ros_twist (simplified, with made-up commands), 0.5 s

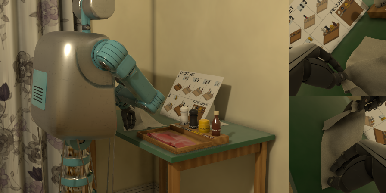R 362 163 795, 0 0 -100, 88 47 0, 12, tips 15 33 124, 22 59 125, 4 60 125. L 461 284 895, -1 0 -100, -97 26 1, 0, tips 19 -48 122, 21 -62 124, 4 -45 124. Base. Camera -596 -1510 1294, 53 83 -17, 84 -54 -1

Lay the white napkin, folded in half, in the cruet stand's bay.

right_twist: {linear: {x: 0.030, y: -0.003, z: 0.057}, angular: {x: 0.01, y: 0.01, z: -0.17}}
right_gripper: {position: 0.042}
right_thumb: {thumb_x: 0.001, thumb_y: -0.020, thumb_z: -0.002}
right_index: {index_x: -0.002, index_y: 0.032, index_z: 0.000}
right_middle: {middle_x: 0.000, middle_y: 0.029, middle_z: 0.001}
left_twist: {linear: {x: 0.000, y: 0.000, z: 0.000}, angular: {x: 0.00, y: 0.00, z: 0.00}}
left_gripper: {position: 0.000}
left_thumb: {thumb_x: 0.000, thumb_y: 0.000, thumb_z: 0.000}
left_index: {index_x: 0.000, index_y: 0.000, index_z: 0.000}
left_middle: {middle_x: 0.000, middle_y: 0.000, middle_z: 0.000}
cmd_vel: {linear: {x: 0.000, y: 0.000}, angular: {z: 0.000}}
